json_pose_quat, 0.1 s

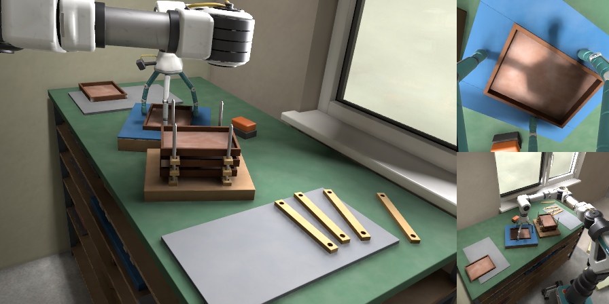R 477 -436 858, 4 0 -100, 100 3 4, 169, tips 0 -91 199, 78 45 200, -79 46 200. Base. Camera -606 -572 1290, 90 -4 -44, -1 -100 8
{"arm": {"position": [0.477, -0.436, 0.858], "rotation": [0.015, 0.696, 0.717, 0.013], "gripper": 0.169, "thumb": [0.000, -0.091, 0.199], "index": [0.078, 0.045, 0.200], "middle": [-0.079, 0.046, 0.200]}, "base": [0.000, 0.000, 0.000]}

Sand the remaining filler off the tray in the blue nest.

{"arm": {"position": [0.479, -0.443, 0.882], "rotation": [0.014, 0.707, 0.707, 0.012], "gripper": 0.152, "thumb": [0.000, -0.081, 0.199], "index": [0.070, 0.041, 0.200], "middle": [-0.070, 0.040, 0.200]}}
